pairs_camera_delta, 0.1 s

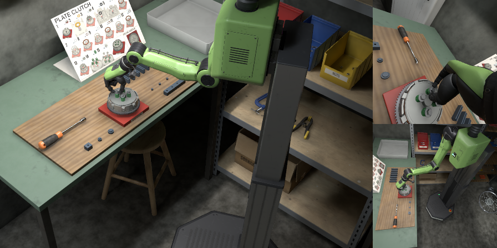R -282 -135 2084, 4 66 75, -99 -9 13, 8, tips 15 30 124, 16 61 125, 7 45 76, -10 41 68. Base. Camera 2317, 4 -73 -69

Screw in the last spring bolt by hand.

position x=+0 y=+0 z=+0 rotation rx=-0.1 ry=-0.1 rz=+0.1 grip=+5 thumb thumb_x=-5 thumb_y=-3 thumb_z=+0 index index_x=+5 index_y=+3 index_z=+0 ring ring_x=+0 ring_y=+0 ring_z=-1 | base forward=+0 left=+0 turn_left=+0.0
